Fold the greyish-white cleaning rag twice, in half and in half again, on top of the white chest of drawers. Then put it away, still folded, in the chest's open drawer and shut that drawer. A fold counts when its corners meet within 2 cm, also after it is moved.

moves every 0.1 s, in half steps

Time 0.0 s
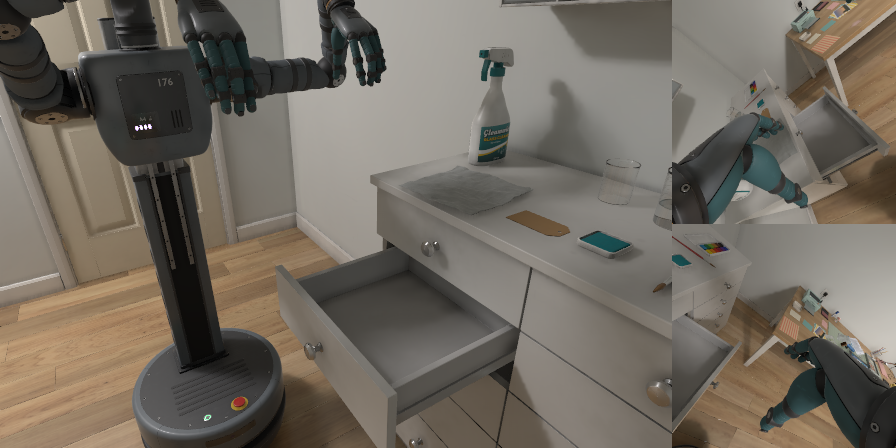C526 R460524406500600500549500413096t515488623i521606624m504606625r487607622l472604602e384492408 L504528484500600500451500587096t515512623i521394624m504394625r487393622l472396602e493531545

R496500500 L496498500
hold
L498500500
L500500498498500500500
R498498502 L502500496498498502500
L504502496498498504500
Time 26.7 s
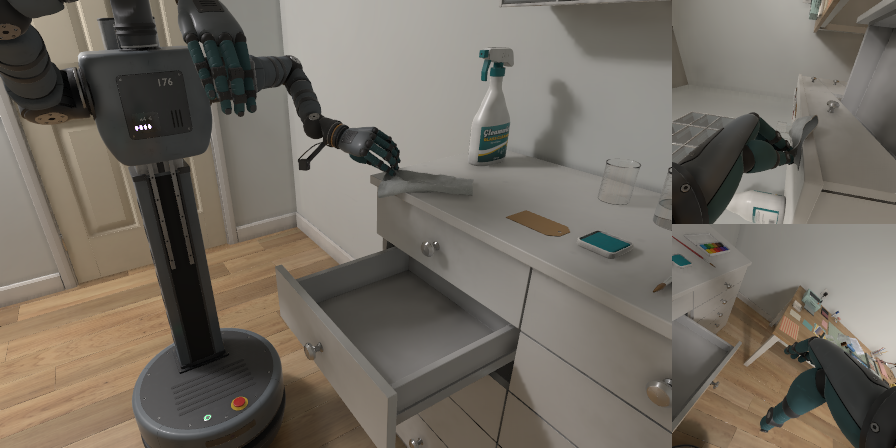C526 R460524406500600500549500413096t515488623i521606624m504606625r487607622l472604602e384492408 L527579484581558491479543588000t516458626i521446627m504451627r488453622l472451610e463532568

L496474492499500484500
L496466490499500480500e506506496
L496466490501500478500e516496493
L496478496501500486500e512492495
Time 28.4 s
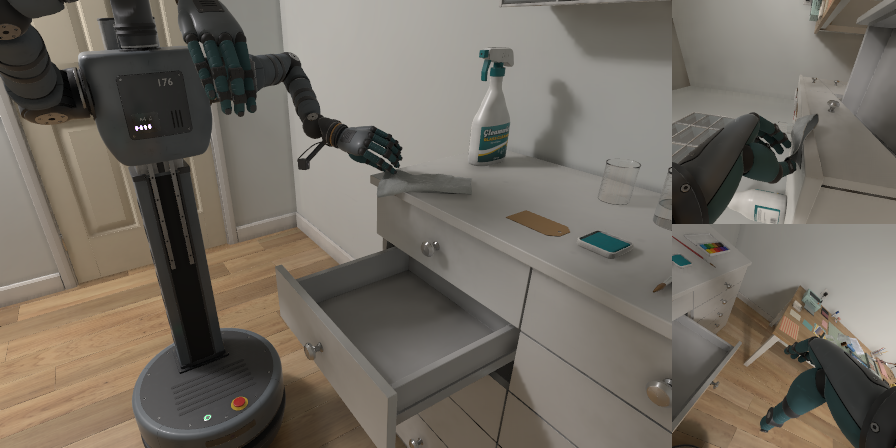C526 R460524406500600500549500413096t515488623i521606624m504606625r487607622l472604602e384492408 L526579485581557491480543588028t515473626i521430627m504431626r486432623l470428611e462530568

L494494502500504496500i500489498m500487499r501486499e500492500
L492492504r501494499l502495499e498488500
L490492504500504496500l501498499e494490504
L490490504500506494500e488492507
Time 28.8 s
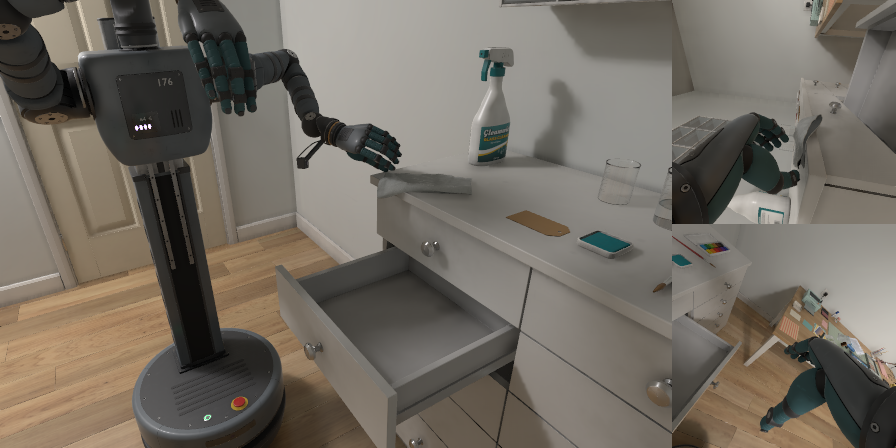C526 R460524406500600500549500413096t515488623i521606624m504606625r487607622l472604602e384492409 L525577486583555488484544589046t515484625i521422625m504423625r487422622l473420609e461528568

L490490504500508494500e486494505
L496484504498504496500e494486502
L504476500496500500500e504482498
L512468495492496504500e508482498
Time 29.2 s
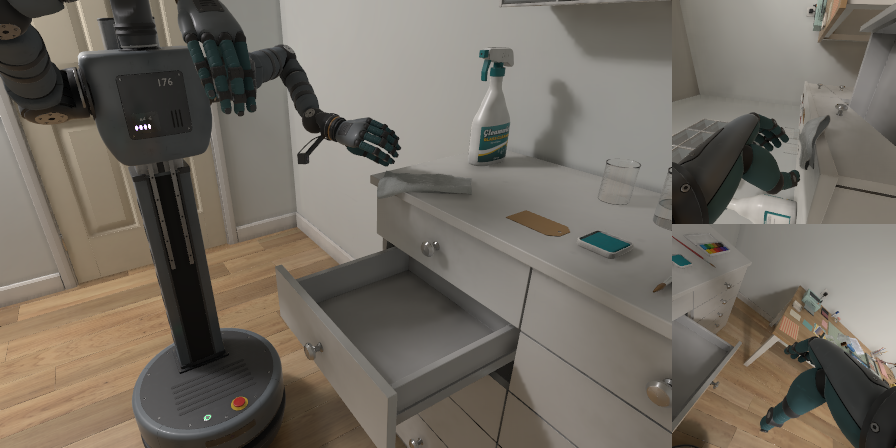C526 R460524406500600500549500413096t515488623i521606624m504606625r487607622l472604602e385492409 L525573486583554485486546588046t515484625i521422625m504423625r487422622l473420609e459525569

L518464493490494506500
L525470489491488514500
L529480483493482522500
L529488479493478526500
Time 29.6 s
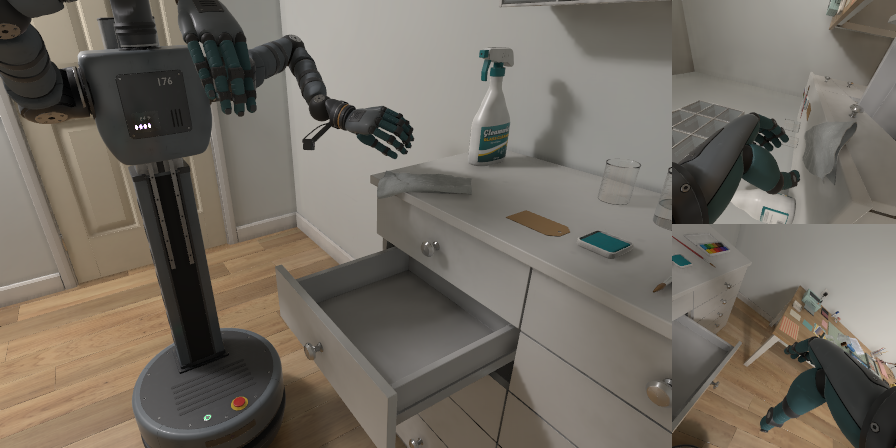C526 R460524406500600500549500413096t515488623i521606624m504606625r487607622l472604602e384492408 L531568483576564490471548583046t515484625i521422625m504423625r487422622l473420609e466519566

L529492479493478526500
L529494479493478526500
L527496481493478526500
L523496483493478528500
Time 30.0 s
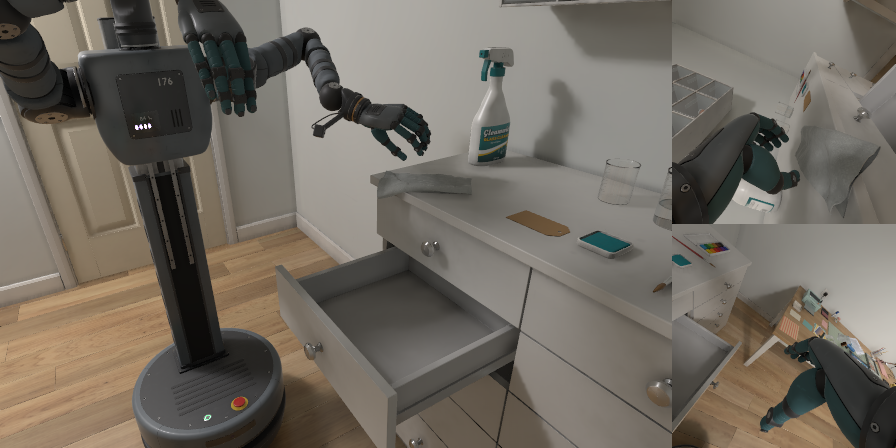C526 R460524406500600500549500413096t515488623i521606624m504606625r487607622l472604602e384492408 L538568478562578498448544573046t515484625i521422625m504423625r487422622l473420609e477515559

L521496483493478528500
L517500485493478526500
L513502487493478526500
L510502490493478526500
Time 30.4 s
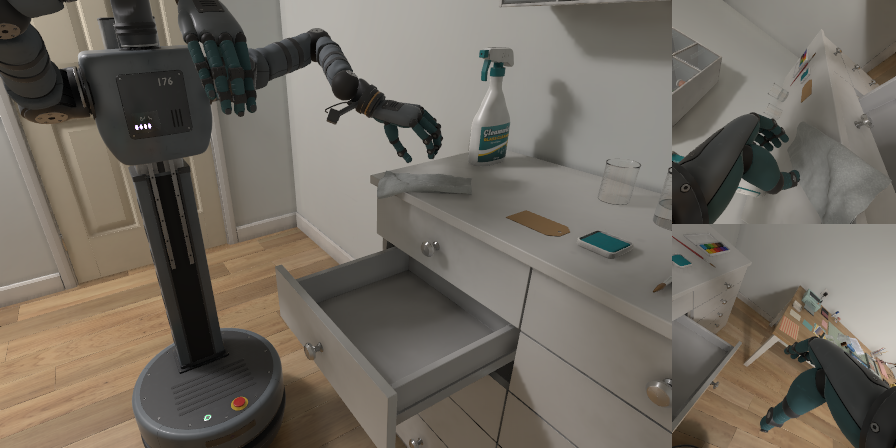C526 R460524406500600500549500413096t515488623i521606624m504606625r487607622l472604602e384492408 L541569475544590503428533561046t515484625i521422625m504423625r487422622l473420609e485516553

L510502492493478526500
L510502492491476526500
L508504492491476526500
L508504492493478524500
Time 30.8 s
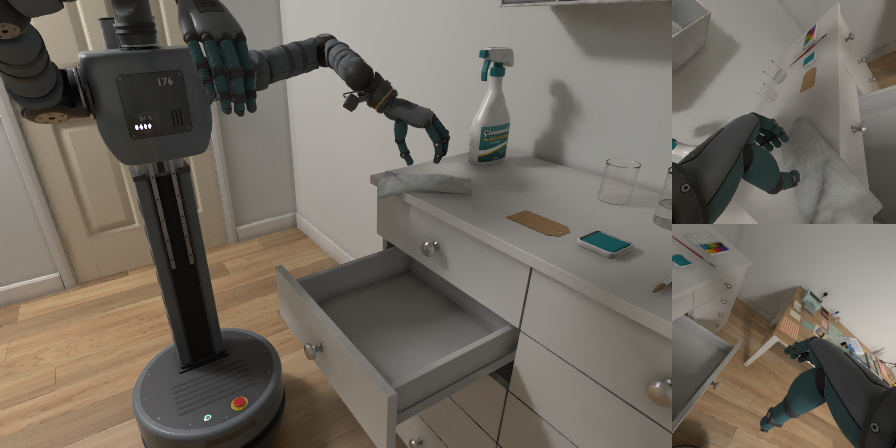C526 R460524406500600500549500413096t515488623i521606624m504606625r487607622l472604602e384492408 L543570473524597504413520545046t515484625i521422625m504423625r487422622l473420609e490519548

L510502494493478524500
L510502494493478524500
L508504494493480524500
L506504494495484520500
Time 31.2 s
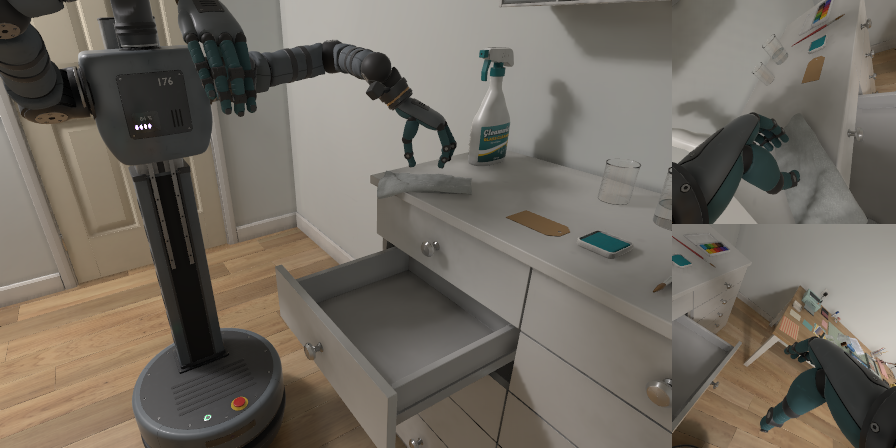C526 R460524406500600500549500413096t515488623i521606624m504606625r487607622l472604602e384492408 L545571471504600501404504529046t515484625i521422625m504423625r487422622l473420609e495522543

L502502496497488514500
hold
hold
hold
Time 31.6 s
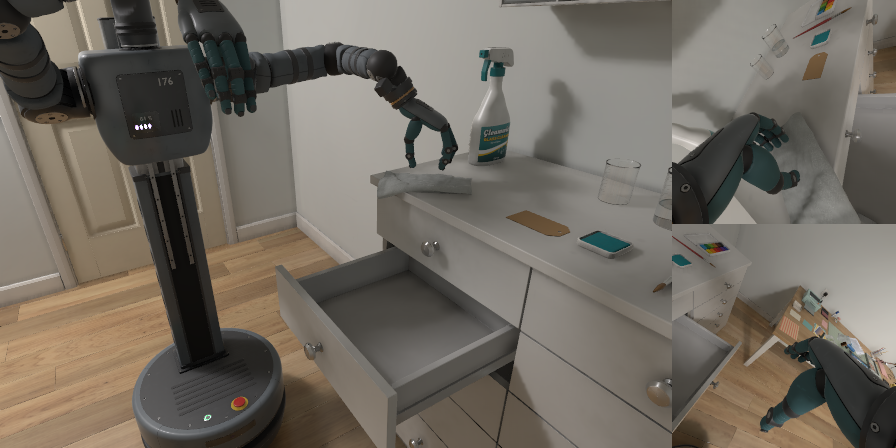C526 R460524406500600500549500413096t515488623i521606624m504606625r487607622l472604602e384492408 L545572471500600500403500526046t515484625i521422625m504423625r487422622l473420609e496523541

L496514498500502500500
L492530496500504500500
L492534496500504500500
L494530498500504498500
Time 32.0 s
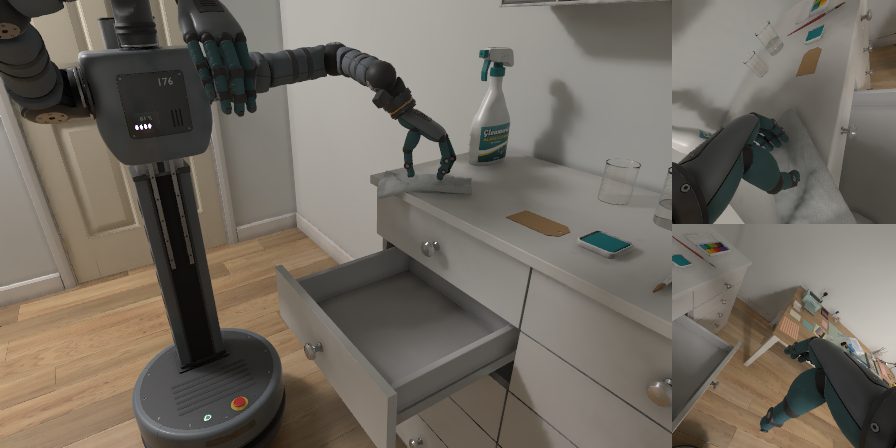C526 R460524406500600500549500413096t515488623i521606624m504606625r487607622l472604602e384492408 L544578470500600500404500528046t515484625i521422625m504423625r487422622l473420609e496523541

L496526500
L498520502
L498510500
hold
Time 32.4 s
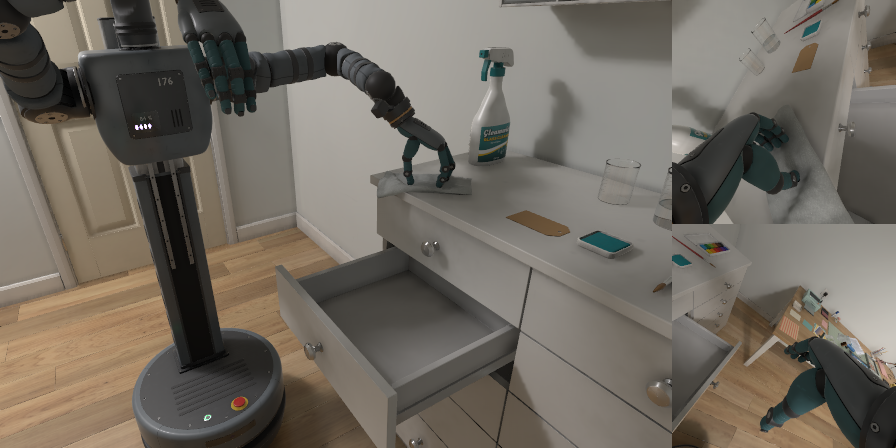C526 R460524406500600500549500413096t515488623i521606624m504606625r487607622l472604602e384492408 L544581470500600500404500529046t515484625i521422625m504423625r487422622l473420609e496523541

L496500500
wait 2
Lm501499500
Lt500495499i500504500m500504500r500505500l500505500
Lt500494500m500505500
Li500505500r500506500l500505500
Lt500496500i500504500m500505500r500506500l500505500
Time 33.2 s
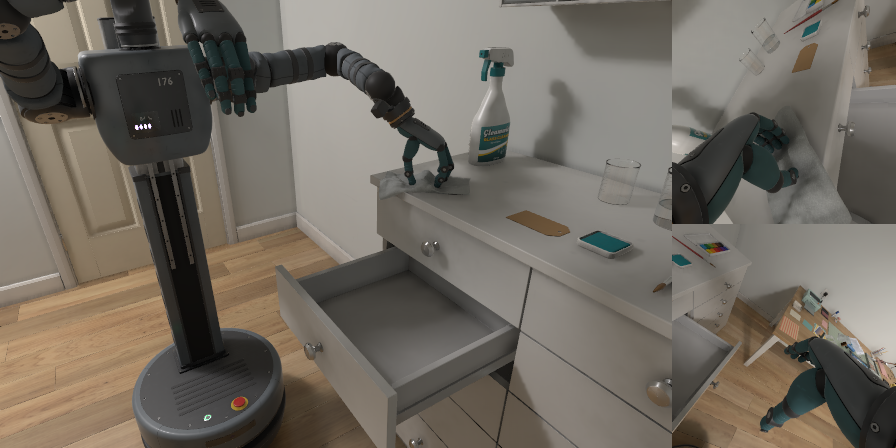C526 R460524406500600500549500413096t515488623i521606624m504606625r487607622l472604602e384492408 L544581470500600500404500529038t515479624i521426625m504427625r487427622l473425609e496523541

Lt500496500i500504500m500505500r500506500l500505500
L498500502t500496500i500504500m500505500r500506500l500505500
Lt500496500i500504500m500505500r500506500l500505500
Lt500495500i500504500m500505500r500506500l500505500
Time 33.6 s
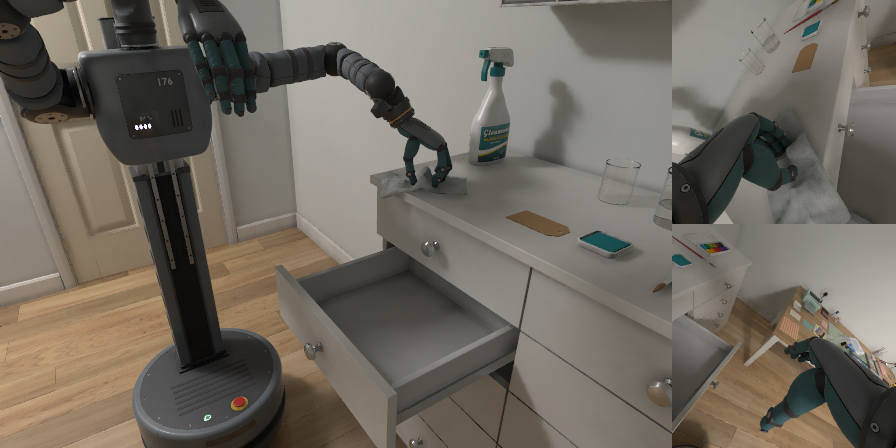C526 R460524406500600500549500413096t515488623i521606624m504606625r487607622l472604602e384492408 L544581470500600500404500529030t515476625i521431625m504432625r487434622l472430609e496523541

Lt500495500i500504500m500505500r500506500l500505500
Lt500495500i500504500m500505500r500506500l500505500
Lt500495500i500504500m500505500r500506500l500505500
Lt500495500i500504500m500505500r500506500l500505500
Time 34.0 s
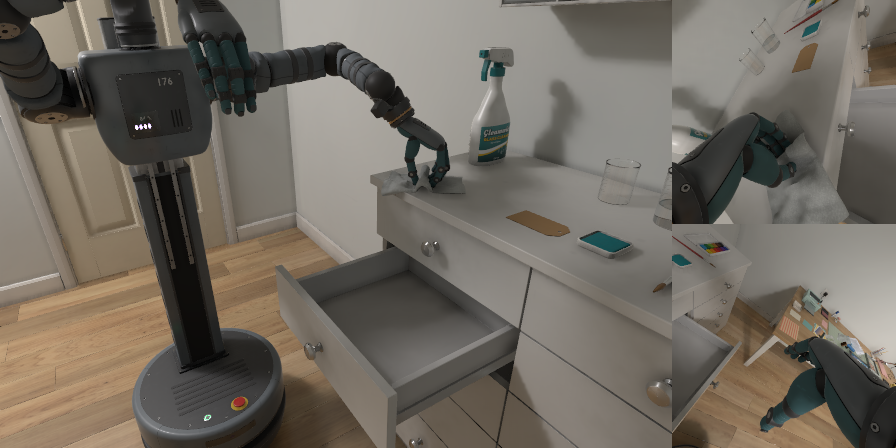C526 R460524406500600500549500413096t515488623i521606624m504606625r487607622l472604602e384492408 L544581470500600500404500529018t515470625i521436625m504439625r487442622l472438609e496523541

Lt500494500i500504500m500505500r500506499l500505500
Lt500494500i500504500m500505500r500506499l500505500
Lt500494500i500504500m500505500r500506500l500505500
Lt500494500i500504500m500505500r500505500l500505500
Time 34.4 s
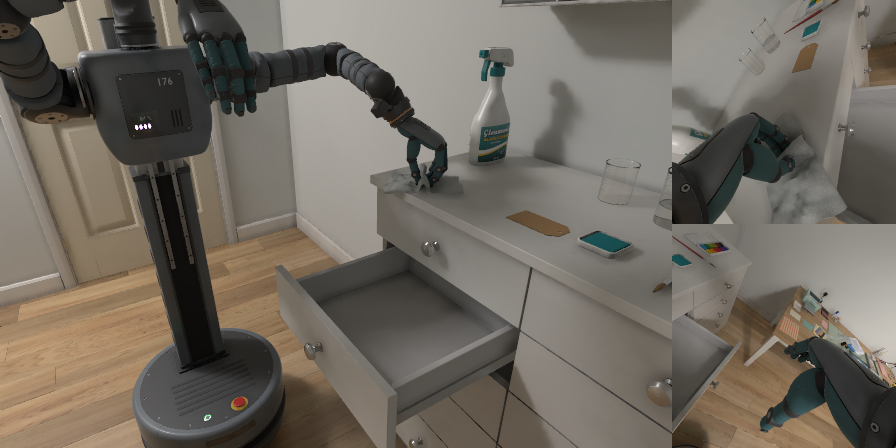C526 R460524406500600500549500413096t515488623i521606624m504606625r487607622l472604602e384492408 L544581470500600500404500529006t515464625i521441625m504445625r487450622l472444609e496523541

Lt500494500i500505500m500505500l501505500
Lt500494500i500505500m500505500l501505500
Lt500492499i500505500m500506499
Lt500496499i500506499m500506499
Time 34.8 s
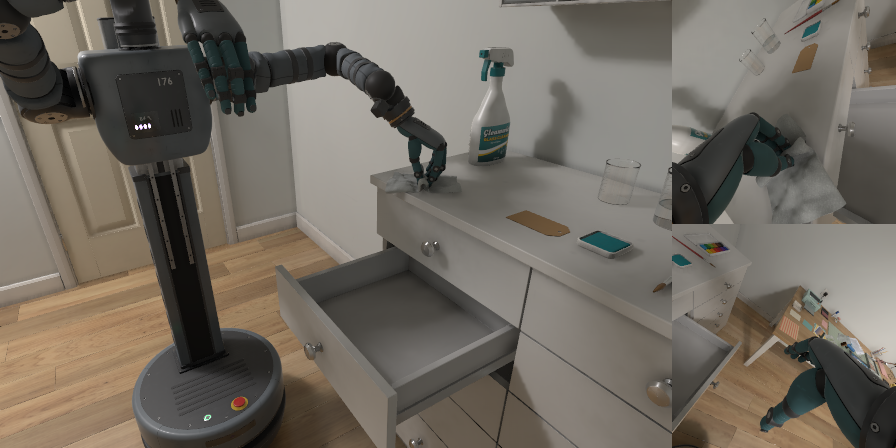C526 R460524406500600500549500413096t515488623i521606624m504606625r487607622l472604602e384492408 L544581470500600500404500529000t515461626i521445626m504448626r487453621l473450609e496523541

Li500507499m500502499l500501500
Li499507498
Lt500491497i499503498m501504498
Lt501483494i499507497m501506497
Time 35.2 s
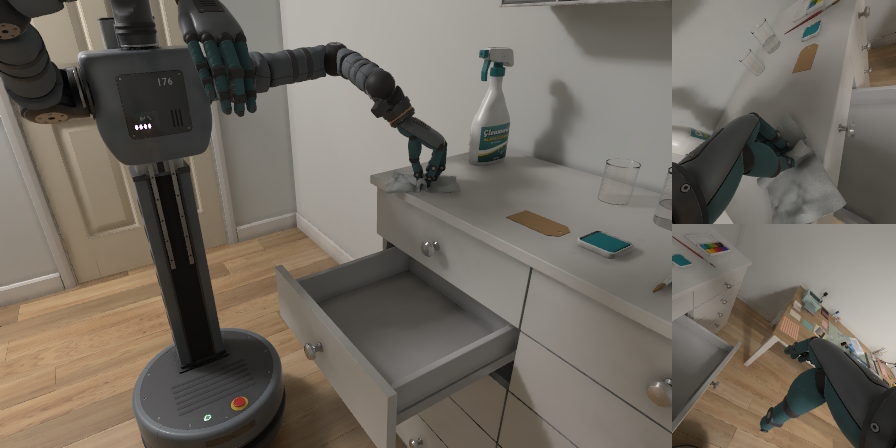C526 R460524406500600500549500413096t515488623i521606624m504606625r487607622l472604602e384492408 L544581470500600500404500529000t515463626i521447626m504449626r487453621l472451609e496523541

Lt502475490i499511495m501508496
Lt503473489i498514495m501509496
hold
hold
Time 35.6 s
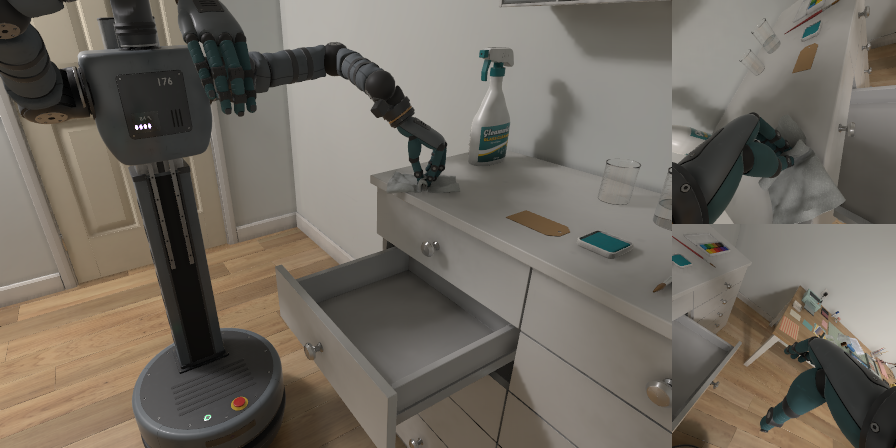C526 R460524406500600500549500413096t515488623i521606624m504606625r487607622l472604602e384492408 L544581470500600500404500529000t515461625i520447626m504450626r487453621l472451609e496523541

hold
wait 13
L496490502
L494476502
L494462500
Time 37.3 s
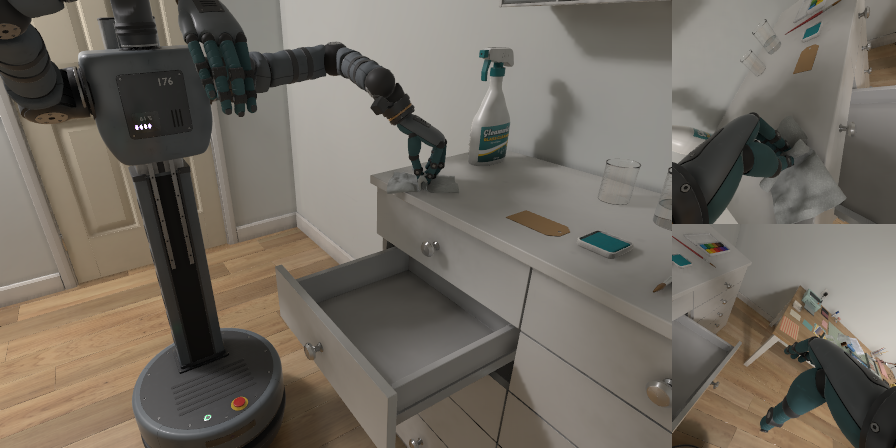C526 R460524406500600500549500413096t515488623i521606624m504606625r487607622l472604602e384492408 L544579470500600500404500529000t515461625i520447626m504450626r487453621l472451609e496523541

L494450500
L496436502498498496500
L500426500495494488500
L508428494495490480500
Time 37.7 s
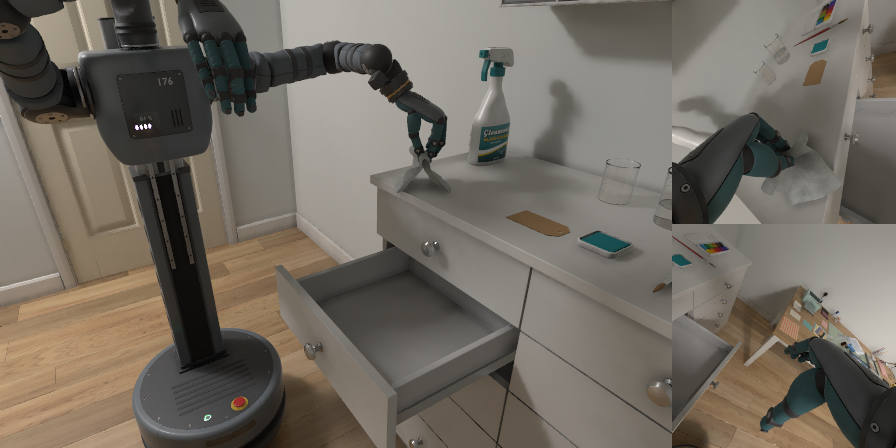C526 R460524406500600500549500413096t515488623i521606624m504606625r487607622l472604602e384492408 L544568470503600499404503528000t515461625i520447626m504450626r487453621l472451609e495522542

L517438483495486474500
L528464465495482472500
L538486450497480474500
L541500444497480474500
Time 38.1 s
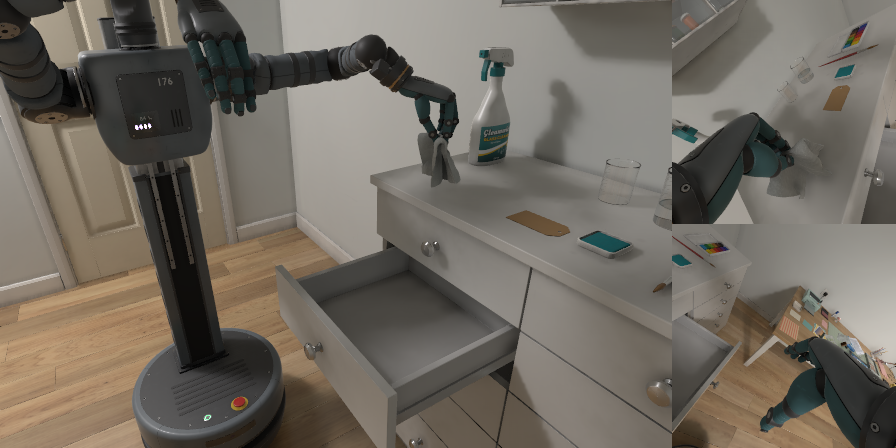C526 R460524406500600500549500413096t515488623i521606624m504606625r487607622l472604602e384492408 L550557465522598497404522516000t515461625i520447626m504450626r487453621l472451609e500527533

L537504444497480476500
L528502457497484480500
L519500471499490486500
L509500486500496492500
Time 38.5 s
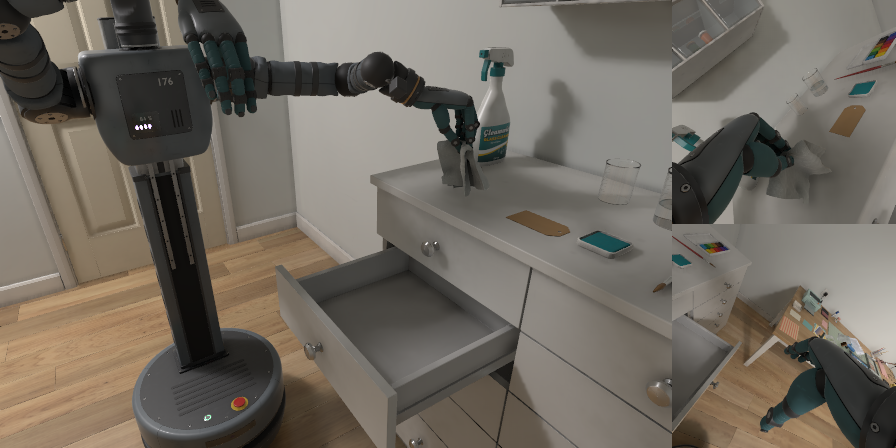C526 R460524406500600500549500413096t515488623i521606624m504606625r487607622l472604602e384492408 L559558453538593500407538502000t515461625i520447626m504450626r487453621l472451609e505534520

hold
hold
hold
hold
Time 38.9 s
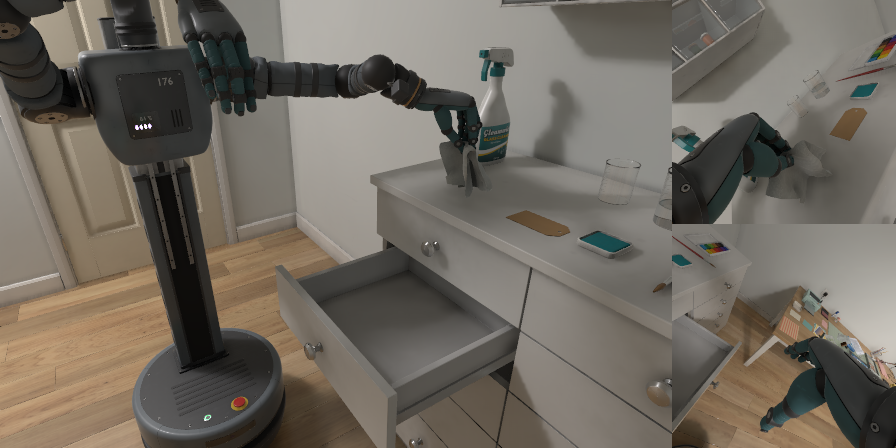C526 R460524406500600500549500413096t515488623i521606624m504606625r487607622l472604602e384491408 L560558452539592499408539502000t515461625i520447626m504450626r487453621l472451609e505534519

hold
hold
hold
hold
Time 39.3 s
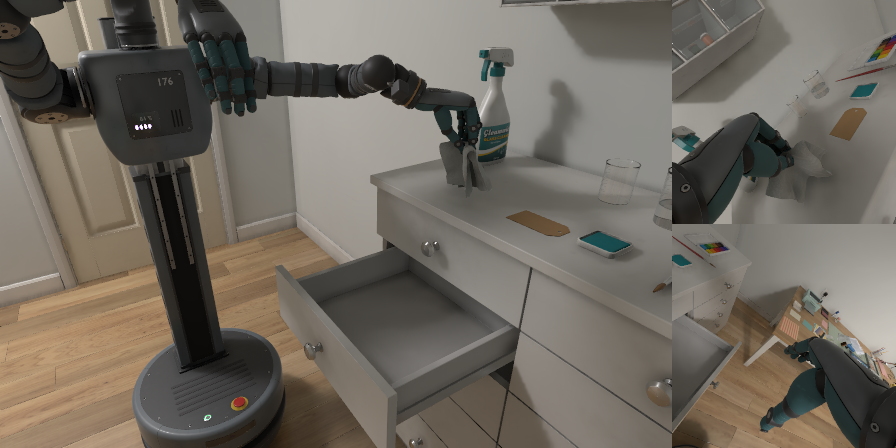C526 R460524406500600500549500413096t515488623i521606624m504606625r487607622l472604602e384492408 L559558452539592499408539502000t515461625i520447626m504450626r487453621l472451609e505534519

hold
L498498502
L506498506506498498500
L515500513514496497500
L523504519524494495500
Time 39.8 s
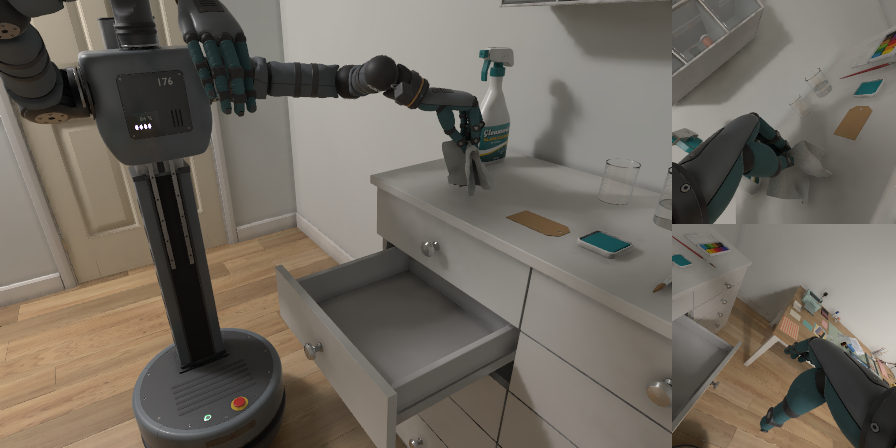C526 R460524406500600500549500413096t515488623i521606624m504606625r487607622l472604602e384492408 L562558454540592505408540502000t515461625i520447626m504450626r487453621l472451609e505535518

L525510519528494491500
L504522508525496487500i500514494
L480534495519496483500
L461540484511498485500
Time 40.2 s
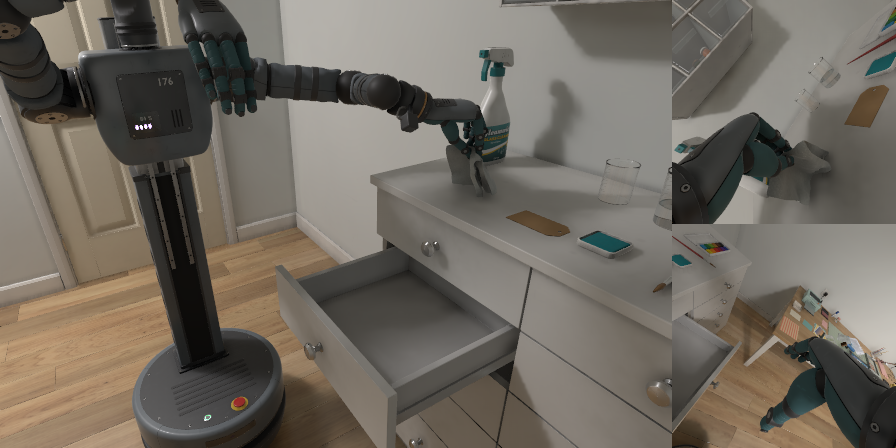C526 R460524406500600500549500413096t515488623i521606624m504606625r487607622l472604602e384492408 L564562457546586522411546507000t515460625i521447626m504450626r487453621l472451609e505538514

L451540478506500490500
L447540477504500494500e501516472
L447540477e499520472
L447536475500500498500e497524470
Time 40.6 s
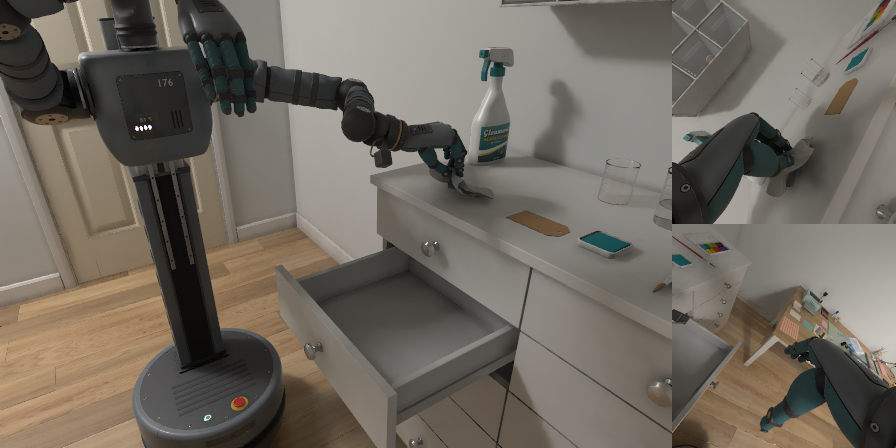C526 R460524406500600500549500413096t515488623i521606624m504606625r487607622l472604602e384492409 L553572451552581526415552509000t516460625i521447626m504450626r487453621l472451609e505542509

L449536476
L453532480
L459526482
L467518486
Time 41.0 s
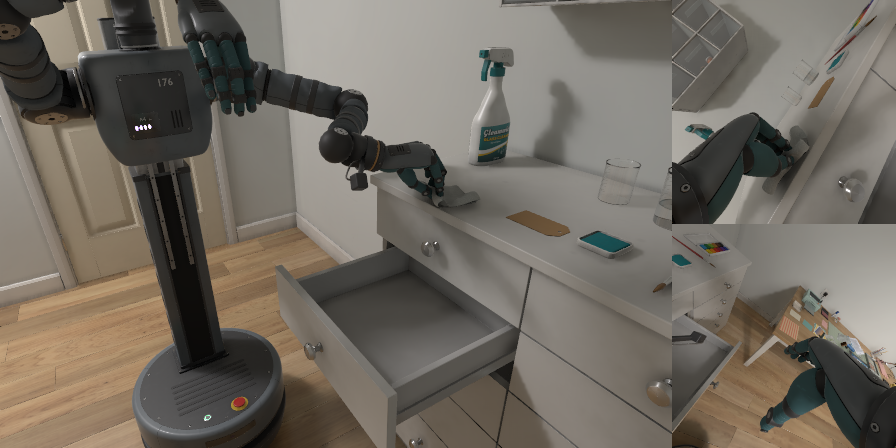C526 R460524406500600500549500413096t515488623i521606624m504606625r487607622l472604602e384492409 L543579446553581526415553509000t516460625i521447626m504450626r487453621l472451609e504547503

L476512491
L486506497
hold
L498500500
hold
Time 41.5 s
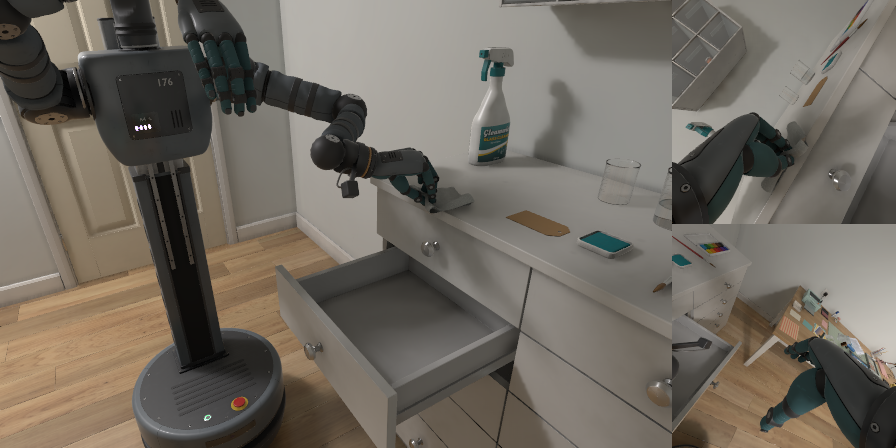C526 R460524406500600500549500413096t515488623i521606624m504606625r487607622l472604602e384492409 L540581445553581526415552509000t516460625i521446626m504450626r487453621l472451609e504549501

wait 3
Lt501478491i499511495m500506496r500498500l499498500
Lt500492496i499501498m499497498r500491501l499495500
Lt499508499i500489500m500488499r500484501l499484501
Lt499515500i500487500m500484500r500481501l500482500
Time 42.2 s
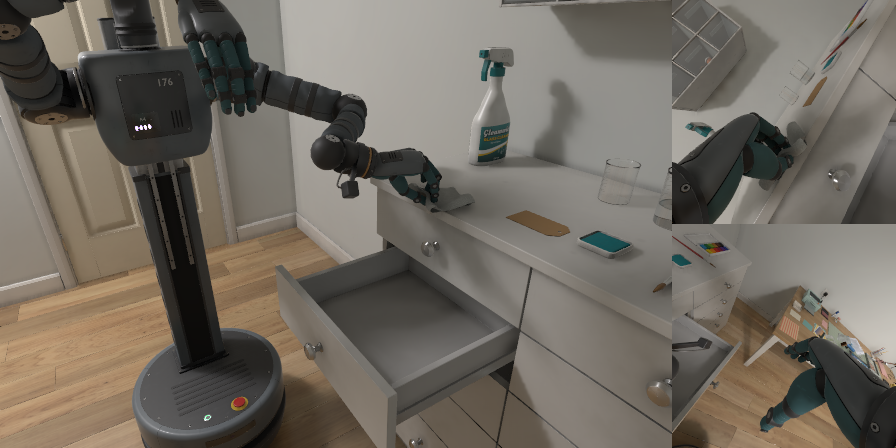C526 R460524406500600500549500413096t515488623i521606624m504606625r487607622l472604602e384492409 L540581445553581526415552509000t516459624i521443626m504445625r487445622l471445610e504549501

Lt499517500i500488499m500486500r500489499l501487500
Lt500509500i500495499m500493500r500494499l501493499
Lt500502500i500499500
hold
hold
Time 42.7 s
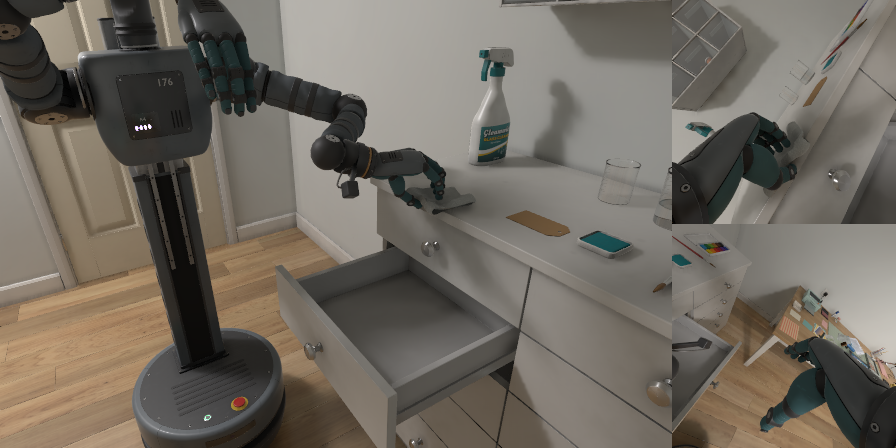C526 R460524406500600500549500413096t515488623i521606624m504606625r487607622l472604602e384492409 L540581445553581526415552509026t515474624i521433626m504432625r487432621l472430609e504549501

hold
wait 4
L492488498
L486476495
L484464495494500502500
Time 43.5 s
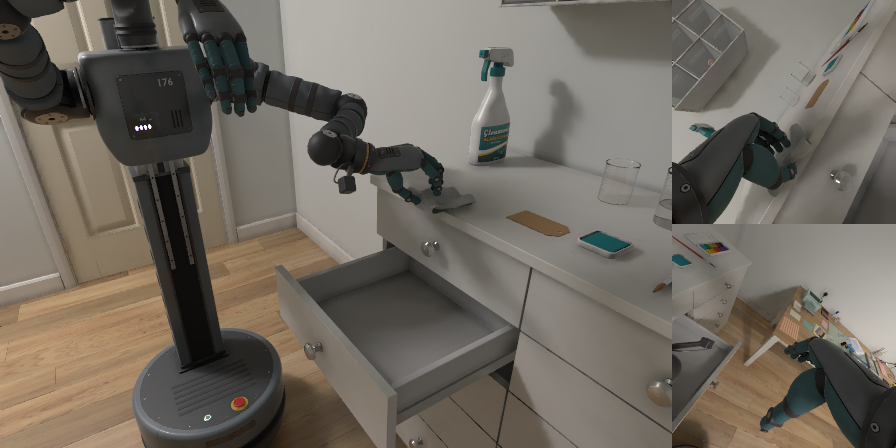C526 R460524406500600500549500413096t515488623i521606624m504606625r487607622l472604602e384492409 L539579444553581526415552509026t515474624i521433626m504432625r487432621l472430609e504549500

L488456499486502505500
L502456506478502505500
L517458511472504507500
L533458518473502511500
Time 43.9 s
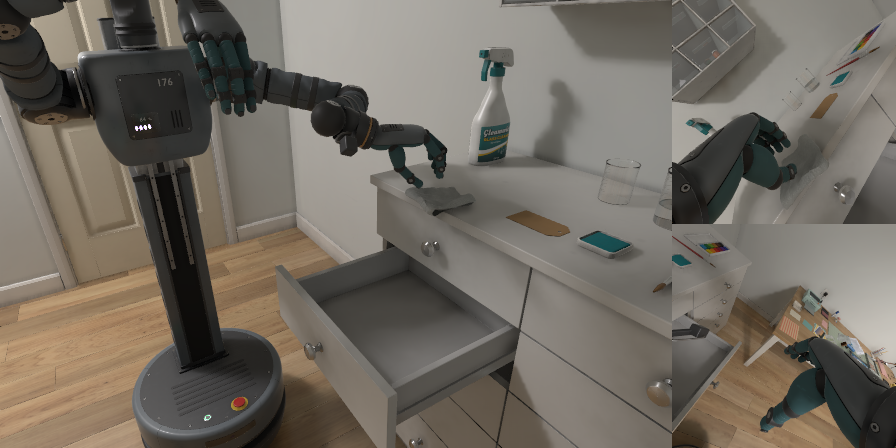C526 R460524406500600500549500413096t515488623i521606624m504606625r487607622l472604602e384492409 L540569445548587509412548501026t515474624i521433626m504432625r487432621l472430609e505545506

L545458524477500513500
L555462527487498513500
L559466527494496510500
L547472520498496508500
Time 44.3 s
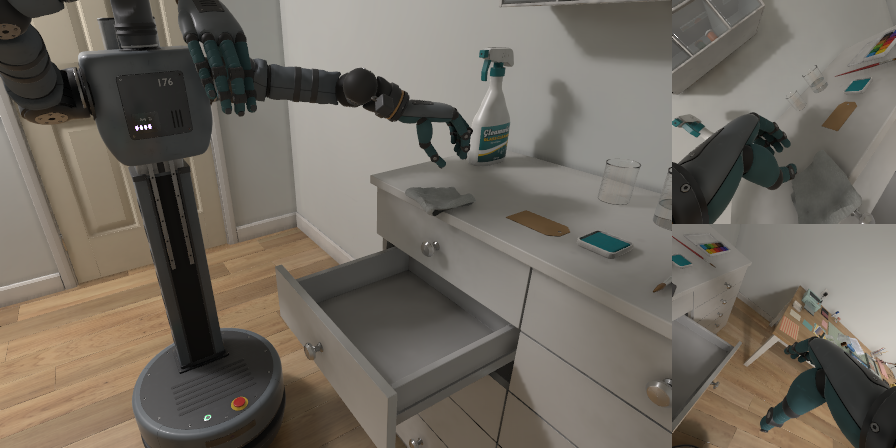C526 R460524406500600500549500413096t515488623i521606624m504606625r487607622l472604602e384492409 L551562449540592502409540496026t515474624i521433626m504432625r487432621l472430609e505539514

L531480515500498506500
L514490509
L502496504
hold
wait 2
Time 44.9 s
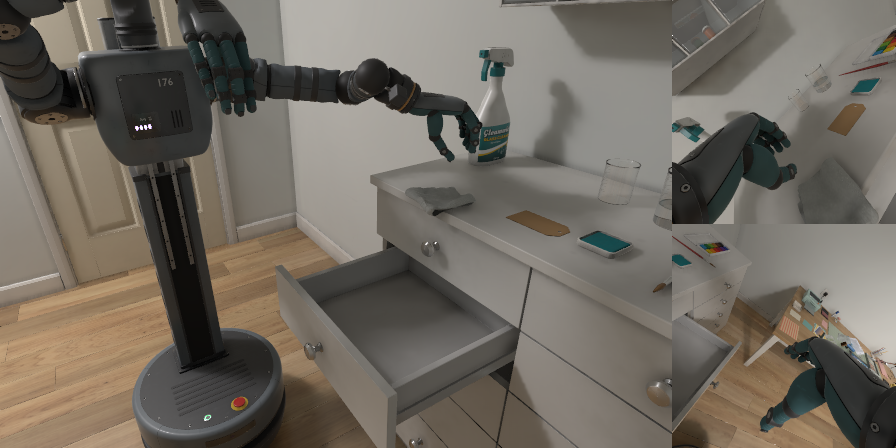C526 R460524406500600500549500413096t515488623i521606624m504606625r487607622l472604602e384492408 L556560451537593503407538495026t515474624i521433626m504432625r487432621l472430609e505538515

Lt500504501i499494501m500504498r500501500
Lt500516502i498482502m501517486r501512493l502506499
Lt500528501i496470500m502523468r502525476l505520489
Lt500532498i495470497m502518457r503526455l507531468
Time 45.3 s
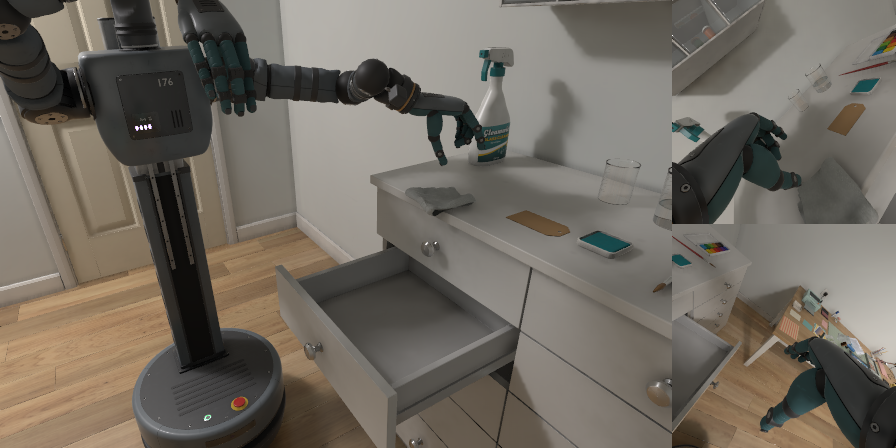C526 R460524406500600500549500413096t515488623i521606624m504606625r487607622l472604602e384492409 L556560451538593503407538495049t515495627i518408627m505454601r489453604l476446602e505538515

Lt500523496i496480496m501506467r502515458l505524459
Lr501503476l501508468
Lm500500494r500500492l500500485
Ll500498494
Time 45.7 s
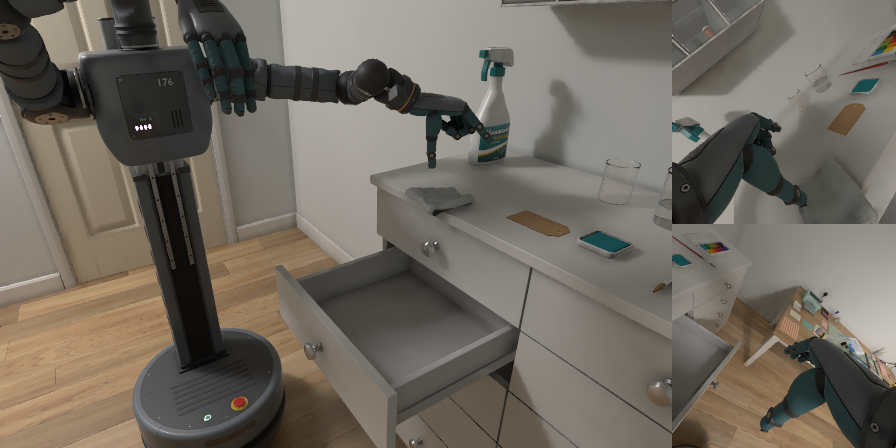C526 R460524406500600500549500413096t515488623i521606624m504606625r487607622l472604602e384492409 L556560451538593503407538495071t515511623i515394624m506456575r490461570l479461564e505538515

L496498502498500500500t500494501i500503501r500499495l500500496
L494502504496496504500t500488502i500508502
L492506506494492506500t500484501i500511501l500500498e502494496
L492508506492490506500t501487500i500513500
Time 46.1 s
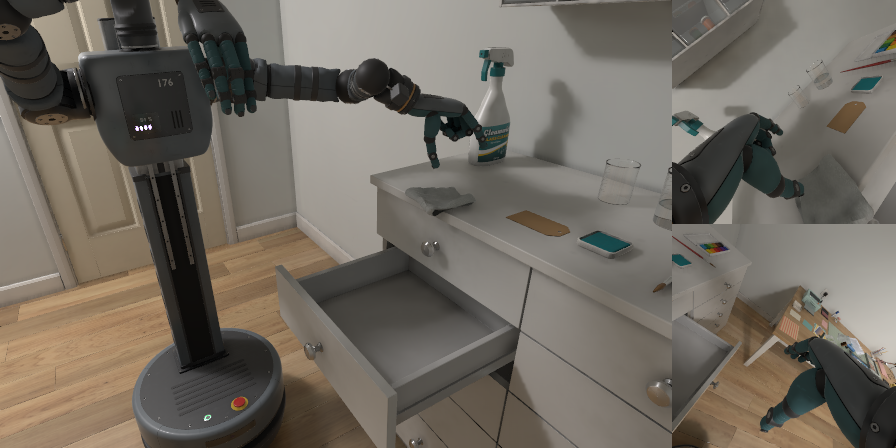C526 R460524406500600500549500413096t515488623i521606624m504606625r487607622l472604602e384492409 L555561452534594501407534490051t515497625i515405625m506457575r490460566l479461560e505537515

L492508510490490506500t500489500i500511500
L490508510490490508500t500489500i500512500
L490508510492490508500t500486500i500513500
L490510508492490508500t500487500i500512500
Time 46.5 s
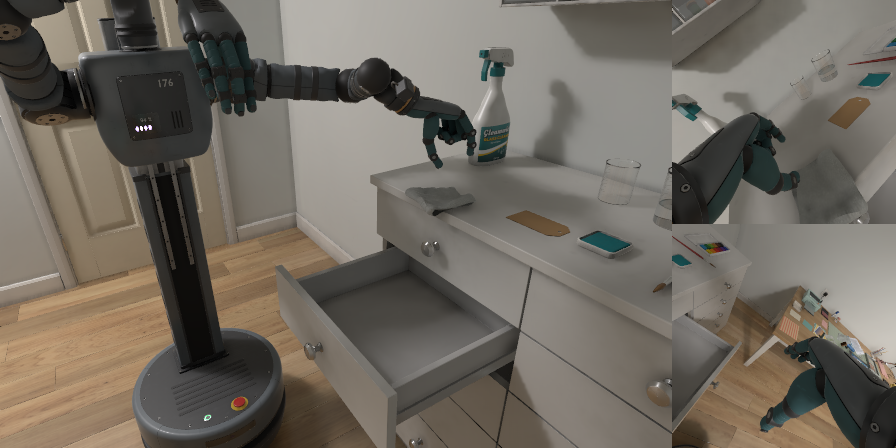C526 R460524406500600500549500413096t515488623i521606624m504606625r487607622l472604602e384492409 L553563454529596497406527481029t515483624i515421625m506457575r490460566l479461560e505537516

L490510508490490506500t500490500i500512500
L490508510490490506500t500503500i500502500
L490508510492490508500t501491498i501512498m500500498r500499499l500500499
L490510508492490508500t500499500i500502500m500499500r500499500l501500500
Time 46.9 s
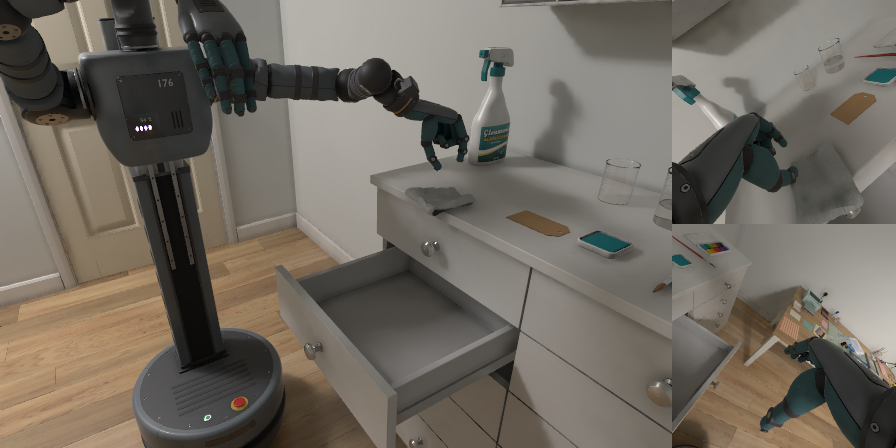C526 R460524406500600500549500413096t515488623i521606624m504606625r487607622l472604602e384492409 L552566455523597492406520471016t515475624i516432625m506457573r490460565l479461559e505537518

L492510508490490508500t500497500i500503500
L490510510490490508500t500493499i500507499m500500501
L490510510492490508500t502474491i503526491m500500497r500500498l500500498
L490512510492490506500t500498500i500501500m500501500r500501500l499500500
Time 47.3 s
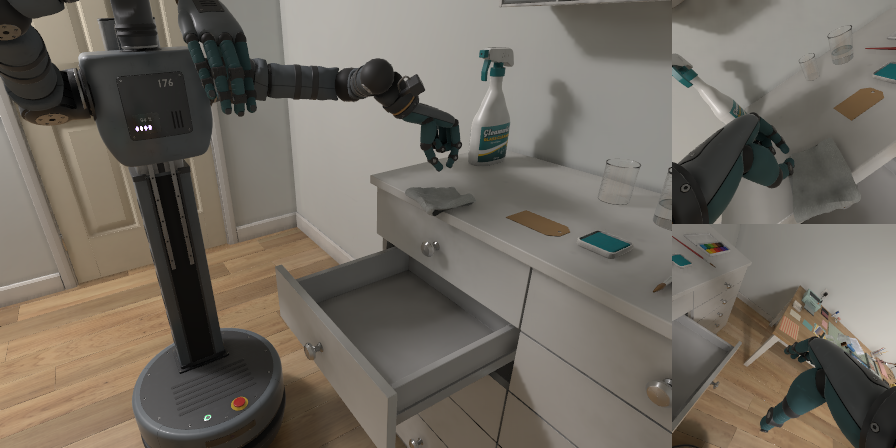C526 R460524406500600500549500413096t515488623i521606624m504606625r487607622l472604602e384492409 L550569457518598487408512463000t516460620i517447621m506456572r490459565l479461559e505536519

L490512510490490506500t499508503i499491503m500500501
L490514508490490508500t499514504r500500501l500500501
L490514510492490508500
L490514510492490508500t500502500
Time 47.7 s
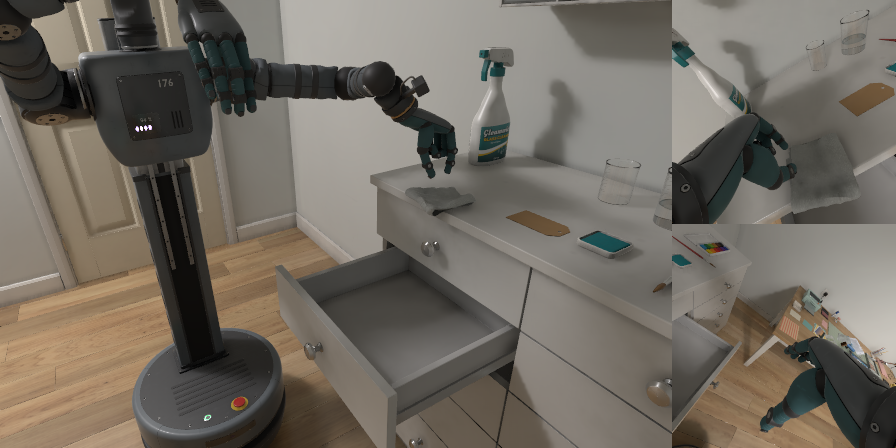C526 R460524406500600500549500413096t515488623i521606624m504606625r487607622l472604602e384492409 L548572459513597482411504455013t515474624i515434626m506456574r490460566l479461559e504536522

L490516510490490508500
L492516510490490508500
L492516508492490506500
L490516508492490506500
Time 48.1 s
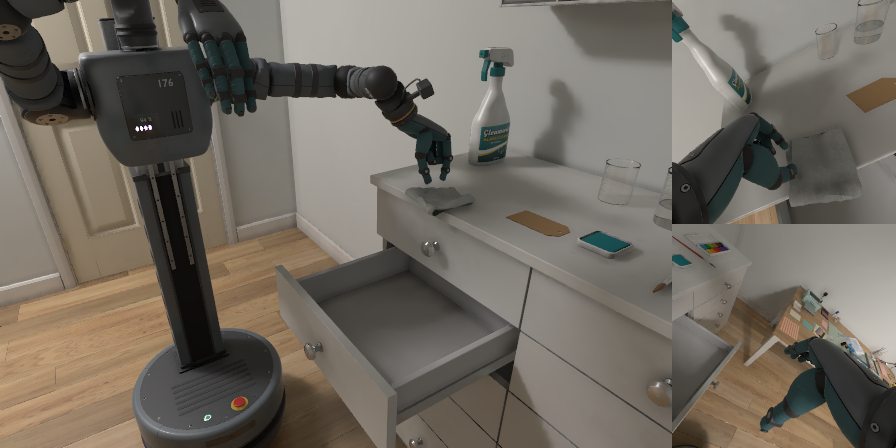C526 R460524406500600500549500413096t515488623i521606624m504606625r487607622l472604602e384492409 L547576460509597476414495449014t515474624i515433626m506456574r490460566l479461559e504535524

L490512508492492506500
L494506506
hold
hold
hold
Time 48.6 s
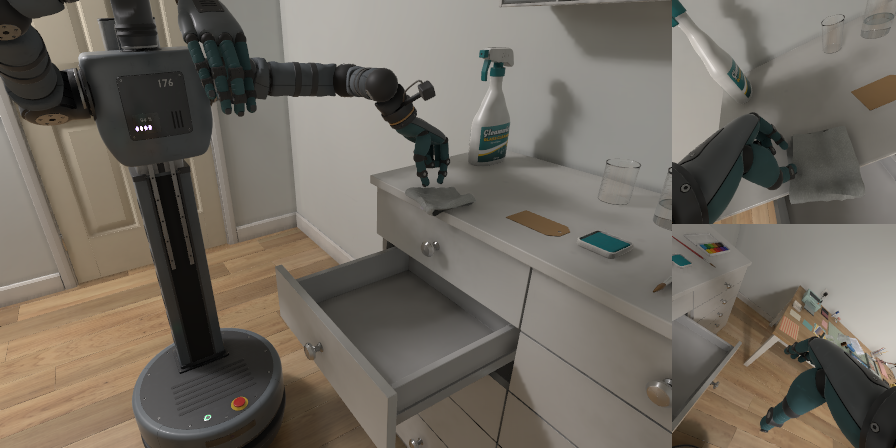C526 R460524406500600500549500413096t515488623i521606624m504606625r487607622l472604602e384492409 L546578461507596474416492446014t515474624i515433626m506456574r490460566l479461559e503535526

L498506500500498500500
L498512500
L498514500500498500500
L498512502500496500500
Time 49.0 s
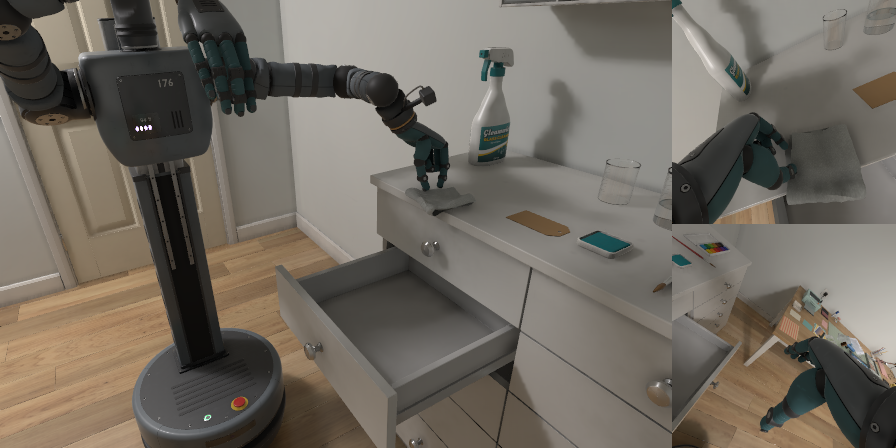C526 R460524406500600500549500413096t515488623i521606624m504606625r487607622l472604602e384492409 L546580461507596474417492445014t515474624i515433626m506456574r490460566l479461559e503535525

L498510502
L498508502500498500500
hold
L496504500
Li499498500
hold
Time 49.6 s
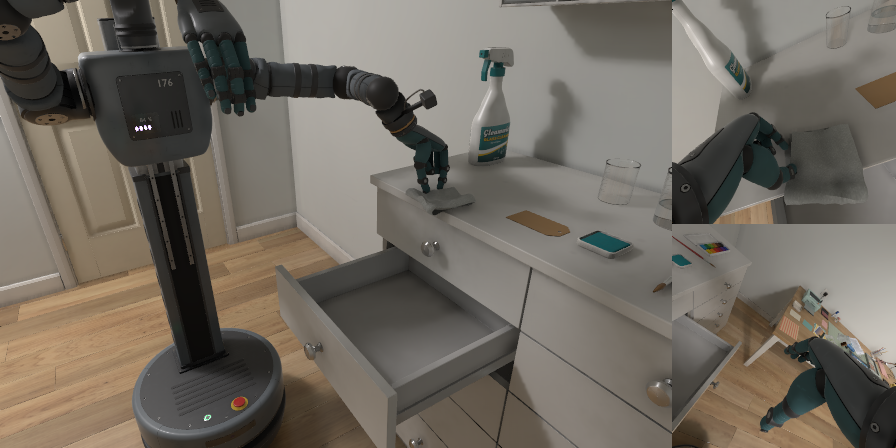C526 R460524406500600500549500413096t515488623i521606624m504606625r487607622l472604602e384492409 L547581461508596474418492444013t515474624i515434625m506456574r490460566l479461559e503536525

Lt500502500i499495500
L494502500502508500500t500509500i499489500
L490502500502514498500t500510500i499487500
L490502502502516498500t500510500i500488500
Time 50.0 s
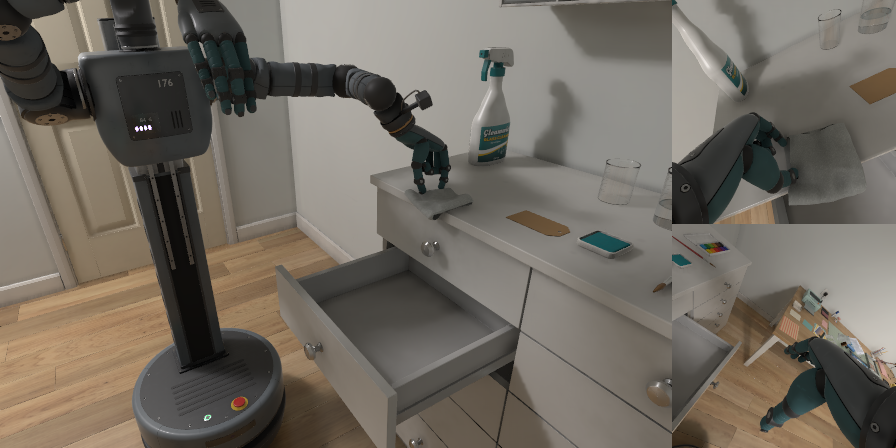C526 R460524406500600500549500413096t515488623i521606624m504606625r487607622l472604602e384492409 L546581461508596474415493448023t515480624i515427625m506456574r490460566l479461559e503535526

L490502502502516498500i500491500
L490502500502514498500
L490502500502512498500t500497500i500498501
Lt501484498i501512499m500500498r500500499l500500499
